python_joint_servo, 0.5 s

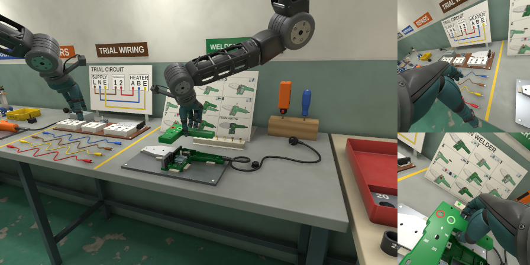R joints 19 24 -100 101 -16 -95 129, 216 -47 104, 4 5 -100, 87 -50 1, 32, tips 15 23 124, 24 71 125, 6 70 125, -10 43 56. L joints -55 62 -15 130 -28 -44 100, 223 300 195, 5 -14 -99, -97 -25 -1, 96, tips 15 12 123, 21 -106 124, 4 -106 125, -13 -107 122. Torso joints 637. Base. Camera -571 6 399, 93 -10 -36, -13 -99 -4
right.servo_j([0.334, 0.410, -1.752, 1.760, -0.286, -1.665, 2.260])
right.gripper.move(0.032)
right.move_thumb(0.015, 0.023, 0.124)
right.move_index(0.024, 0.071, 0.125)
right.move_middle(0.006, 0.070, 0.125)
right.move_ring(-0.010, 0.043, 0.056)
left.servo_j([-0.967, 1.089, -0.262, 2.274, -0.496, -0.766, 1.750])
left.gripper.move(0.096)
left.move_thumb(0.015, 0.012, 0.123)
left.move_index(0.021, -0.106, 0.124)
left.move_middle(0.004, -0.106, 0.125)
left.move_ring(-0.013, -0.107, 0.122)
torso.move(0.637)
base.move(0.000, 0.000, 0.000)

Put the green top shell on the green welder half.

right.servo_j([0.254, 0.444, -1.812, 1.710, -0.369, -1.628, 2.359])
right.gripper.move(0.018)
right.move_thumb(0.017, 0.048, 0.117)
right.move_index(0.023, 0.058, 0.122)
right.move_middle(0.006, 0.057, 0.121)
left.servo_j([-0.965, 1.087, -0.264, 2.274, -0.497, -0.767, 1.748])
